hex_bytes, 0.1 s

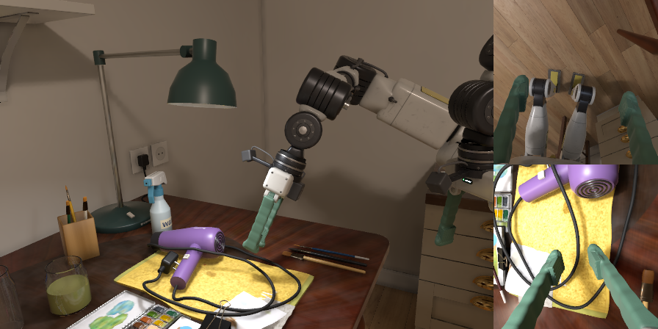R 3 362 701, -42 90 -11, 29 25 92, 34. L 363 326 545, 9 100 2, -25 0 97, 124. Camera 441, -1 27 96, 100 4 0

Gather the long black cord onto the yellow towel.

85A86B7F88057FF7F3C3C800801800800800800000
